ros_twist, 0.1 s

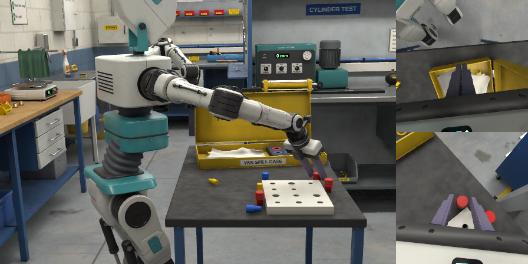R 531 -469 41, 57 10 -82, 18 -98 0, 42. L 309 45 125, 0 0 -100, 49 87 0, 3. Base. Camera -621 -1687 576, 47 85 -22, 87 -49 -3

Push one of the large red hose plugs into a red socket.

right_twist: {linear: {x: 0.000, y: 0.000, z: 0.000}, angular: {x: 0.00, y: 0.00, z: 0.00}}
right_gripper: {position: 0.002}
left_twist: {linear: {x: 0.000, y: 0.000, z: 0.000}, angular: {x: 0.00, y: 0.00, z: 0.00}}
left_gripper: {position: 0.006}
cmd_vel: {linear: {x: 0.000, y: 0.000}, angular: {z: 0.00}}
